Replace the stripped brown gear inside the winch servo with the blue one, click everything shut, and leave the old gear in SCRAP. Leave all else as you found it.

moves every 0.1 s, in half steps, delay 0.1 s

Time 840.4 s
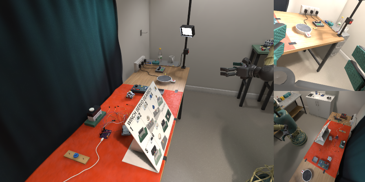C530 R644604486457521588589494546112e744524501

hold
R500496500
R500486500e500488500
R499474498e498472501
R499462498e498462499
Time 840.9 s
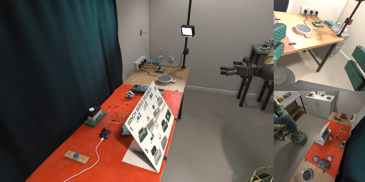C530 R644600486457521588589494546112e744521501

R499454498e504458499
R500448500e510456499
R500452500e506458498
R499458498e500460500
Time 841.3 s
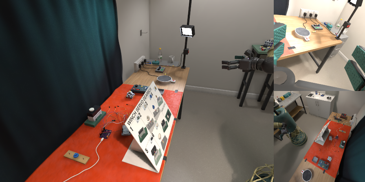C530 R644589486457521588589493546112e745511500

R499462498e498460501
R500462500e498460501
R500458500e500458500
R500458500e500458500
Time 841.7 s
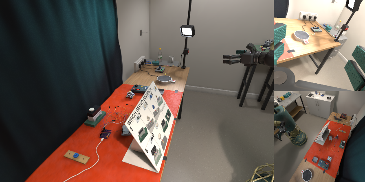C530 R644581486457521588589493546112e745503500

R499458498e498458501
R499458498e498458501
R500458500e500458500
R500458500e500458500
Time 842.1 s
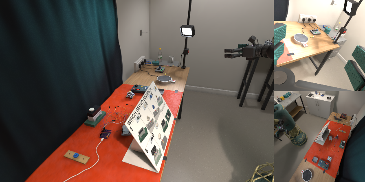C530 R644572486457521588589493546112e745493500

R500458500e500458500
R499462498e496460501
R499472498e490462501
R500484500e490474501
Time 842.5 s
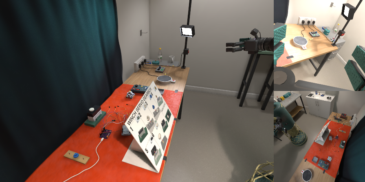C530 R644564486457521588589494546112e744485501

hold
hold
hold
hold
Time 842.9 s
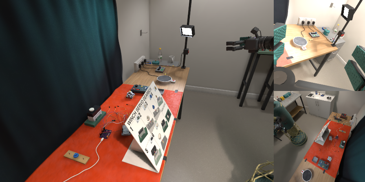C530 R644564486457521588589494546112e744484501

R499498498
E493501
E471503
E438507
E407510
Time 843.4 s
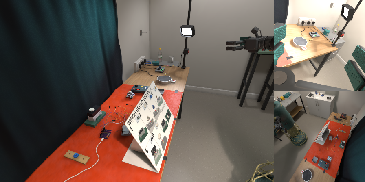C530 R644564486457521588589493546112e744484501

E388512
E387512
E405510
E439507
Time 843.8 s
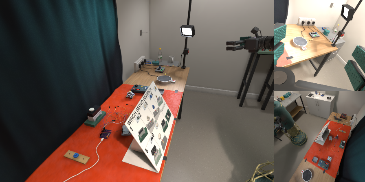C530 R644564486457521588589493546112e744483501

hold
hold
hold
hold
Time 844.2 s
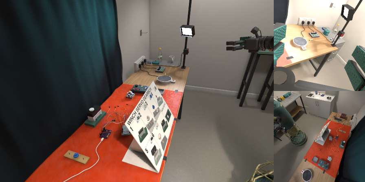C530 R644564486457521588589493546112e744483501

hold
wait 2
B505500505
B514500514
B524501525
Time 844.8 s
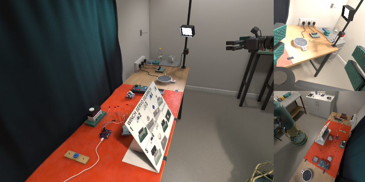C530 R641563486455521587588494547112e739483503

R492504501 B533501536
B542502544
B551502553
R496500499 B558503560
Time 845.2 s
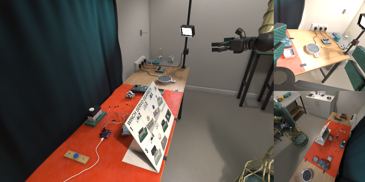C530 R611563482444521580581494558112e707483512

R492502500 B563504566
B566504569
B567504568
B568504570
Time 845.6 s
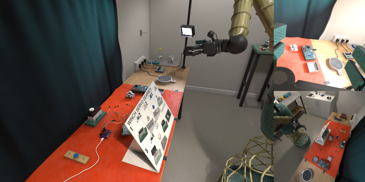C530 R561563468427521565565494575112e654483518

B566504569
B563504565
B557503559
B550503552
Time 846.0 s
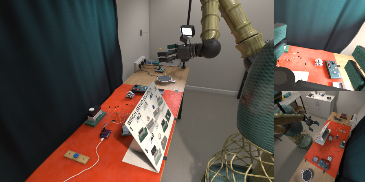C530 R526564450417521552552493585112e603483514

B543502544
R504498500 B534502533
B523501523
B512501512
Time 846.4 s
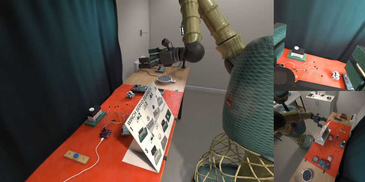C530 R506564436412521543542493590112e576483508

R509496501
hold
hold
hold
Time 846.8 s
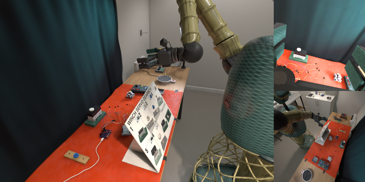C530 R506563435412521542542494591112e574483508

hold
hold
hold
hold
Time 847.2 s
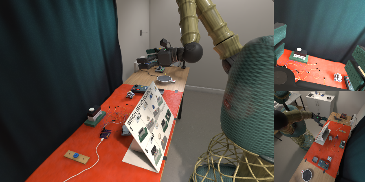C530 R506564435412521542541493591112e574483508

R482514503496500493493
R461528510491500486481
R438546517490500480500
R422560520486498475491
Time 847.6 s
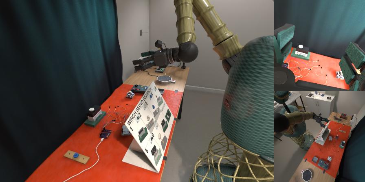C530 R498569437414531541541494591093e571489513

R416568520486498475500
R414568521487498479493
R412568521488498481500
R412570521489498485495
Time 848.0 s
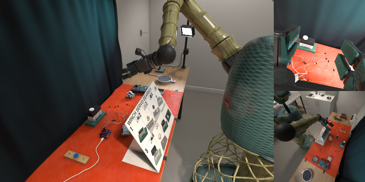C530 R479584441421549536540497592077e562501520

R412570521491498486500
R412570521494498487495
R414568521493498490500
R414568521493498490496
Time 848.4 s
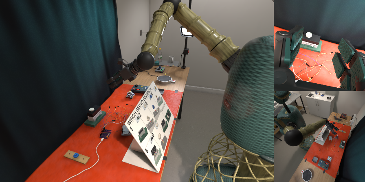C530 R460600446426558533539498592067e553512522

R412570521493500490500
R412570521493500492497
R414568521495498491500
R414564521496498493500
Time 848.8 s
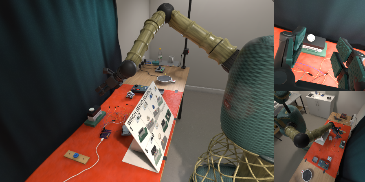C530 R441615452431565530539499592059e544522520

R412564521496498495500
R412564521
R424562518
R443558512
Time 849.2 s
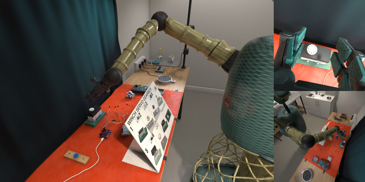C530 R423629456433568529539499592059e535533516

R468546506
R488534502
R497520499
R499512498498500501500
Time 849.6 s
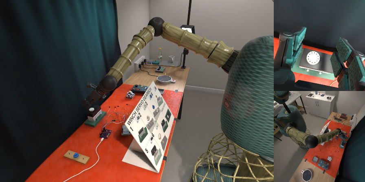C530 R418637457432568529539500592060e531539514

R499508498
hold
R502500499
R502500499
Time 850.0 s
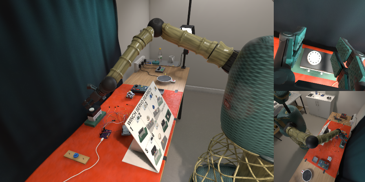C530 R418638457432568528539500592060e531540515

hold
hold
R500512500500500500486
R502524499500498500485
R500530500
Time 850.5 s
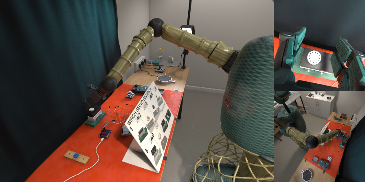C530 R419640458432568528539500592053e531541515

R500528500
R502522499
R501516497
R499510498
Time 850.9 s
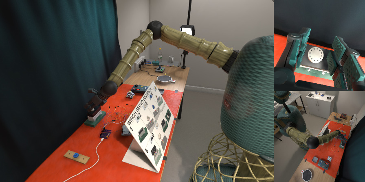C530 R419646458432568528538500593044e529544514

R500506500
hold
hold
R501498497500500500475
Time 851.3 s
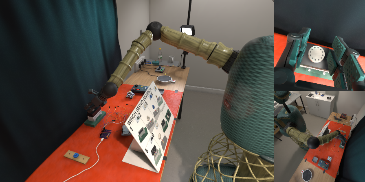C530 R419647458432568528538500593045e529544514

hold
R500500500
hold
hold
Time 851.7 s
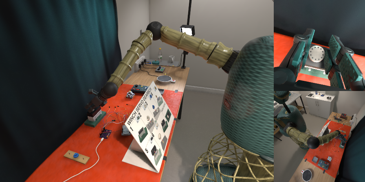C530 R419647458432568528538500593030e529544514

hold
R500494500
R500490500
R500482500
R500476500
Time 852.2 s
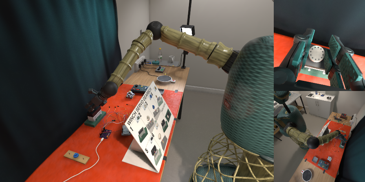C530 R418645458432568528538500593030e530543514

R505466509
R509464522
R516476550
R523492573
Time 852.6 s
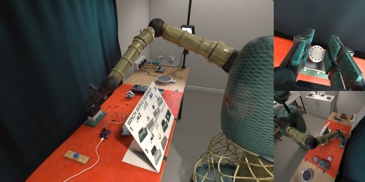C530 R421639465432568528538500593030e534540520

R531500591
R532502601
R533520599
R528542590502502499500
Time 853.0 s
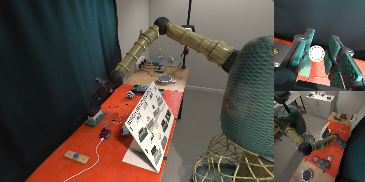C530 R428641484432568527538500593030e545541535

R520570565
R513592540
R507596517
R504584507
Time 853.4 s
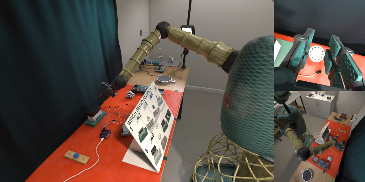C530 R431658494432568529539500592030e546551540

R503562501
R501538497
R501520496
R501514497
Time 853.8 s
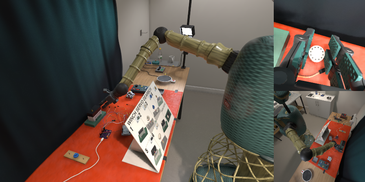C530 R431669494432568529539499592030e543557539

R499508498
hold
hold
R500500500 B500500500
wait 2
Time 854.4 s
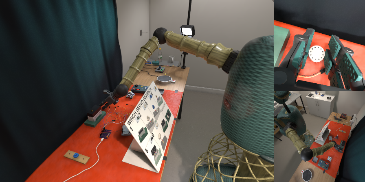C530 R431669494432568529539500592030e543557539

hold
hold
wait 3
R500500500500500500515
hold
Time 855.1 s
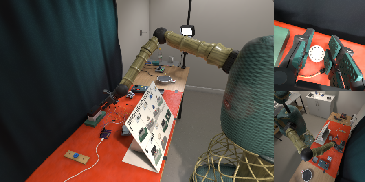C530 R431670494432568529539500592042e543557539

hold
hold
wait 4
R501498497
hold
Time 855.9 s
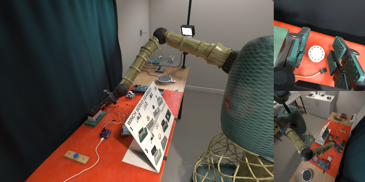C530 R431669494432568529539500592046e543557539

R499498498
R499498498
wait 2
R500488500
R499470498
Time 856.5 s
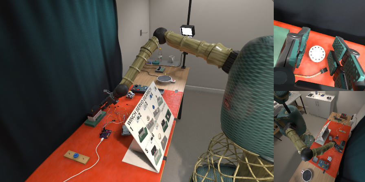C530 R431669494432568529539500592046e543557539

R499444498
R499424496500500500511
R495412483
R489412464500500500530
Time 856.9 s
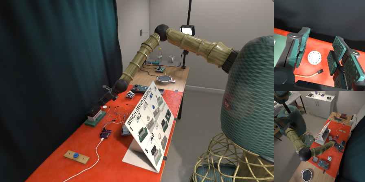C530 R431656493432568528538500592052e546548540

R478430442
R470456424500500500526
R466478412
R467492408502500499517
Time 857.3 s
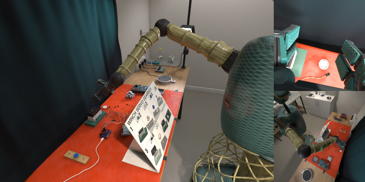C530 R425643480432568528538500592094e540542530

R470498419
R478504436500500500503
R485508461
R491512480
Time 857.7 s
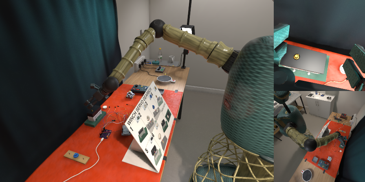C530 R419643464432568529539500592106e532543518

R498512492
R501508496
hold
hold
